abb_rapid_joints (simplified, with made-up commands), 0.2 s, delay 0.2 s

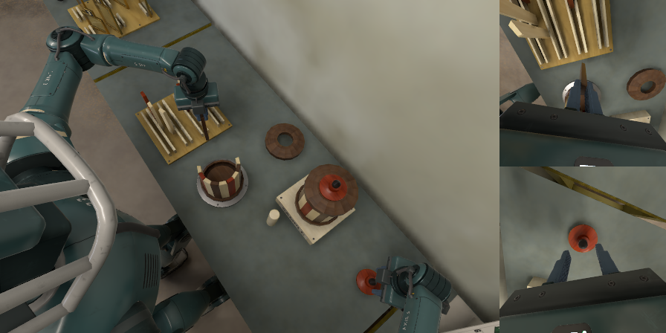R joints 95 46 -124 65 -72 65 -109, 548 -392 74, 0 0 -100, -84 -54 0, 47. L joints 77 60 -75 115 -95 96 116, 411 264 177, 0 1 -100, 89 -45 -1, 9. Torso joints 341. Base. Camera 256 -169 871, 24 30 -93, 81 -58 2
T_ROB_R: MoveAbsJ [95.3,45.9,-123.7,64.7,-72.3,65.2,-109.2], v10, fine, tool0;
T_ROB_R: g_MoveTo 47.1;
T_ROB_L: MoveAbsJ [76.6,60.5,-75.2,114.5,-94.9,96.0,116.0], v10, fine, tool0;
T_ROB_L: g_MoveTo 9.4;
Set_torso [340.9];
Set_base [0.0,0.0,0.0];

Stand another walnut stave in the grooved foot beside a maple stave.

T_ROB_R: MoveAbsJ [95.6,46.0,-123.7,64.9,-72.4,65.4,-109.1], v10, fine, tool0;
T_ROB_L: MoveAbsJ [78.2,54.5,-78.2,127.1,-93.8,96.1,119.3], v300, fine, tool0;
T_ROB_L: g_MoveTo 0.4;
Set_torso [338.5];
